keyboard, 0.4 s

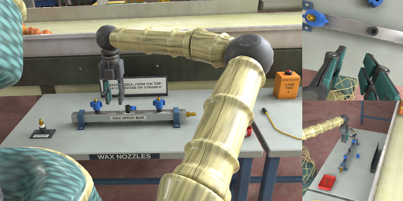R -160 467 937, -1 100 0, 99 1 -12, 36. Camera 623, -2 46 89, 100 5 0

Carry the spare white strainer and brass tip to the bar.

> a92 w3 q7
